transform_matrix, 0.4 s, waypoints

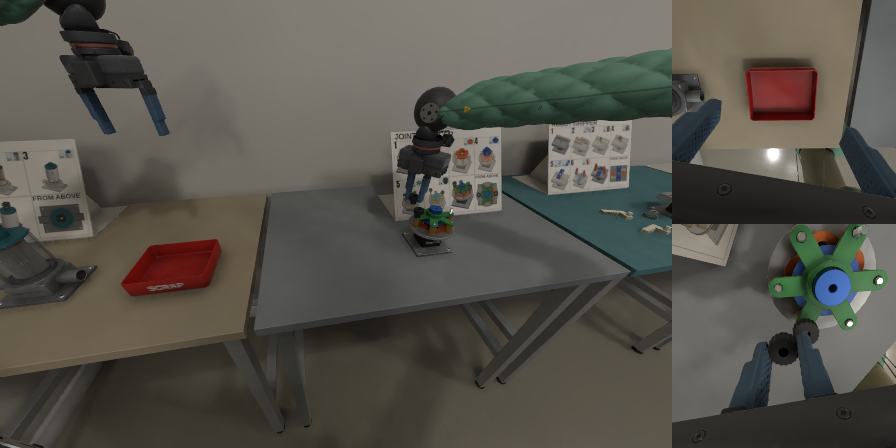R 715 -90 162, 0 1 -100, -51 -86 -1, 25. L 554 522 343, 0 1 -100, 11 -99 -1, 110. Base. Camera 146 20 452, 80 15 -58, 19 -98 0
right matrix: 0.859 -0.512 0.000 0.715 -0.512 -0.859 0.008 -0.090 -0.004 -0.007 -1.000 0.162; gripper: 0.025
left matrix: 0.994 0.110 0.001 0.554 0.110 -0.994 0.005 0.522 0.002 -0.005 -1.000 0.343; gripper: 0.110
base: 0.000 0.000 0.000

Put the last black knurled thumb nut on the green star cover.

right matrix: 0.952 -0.308 -0.001 0.733 -0.308 -0.952 0.003 -0.181 -0.002 -0.003 -1.000 0.177; gripper: 0.000
left matrix: 0.994 0.110 0.001 0.554 0.110 -0.994 0.005 0.523 0.001 -0.005 -1.000 0.343
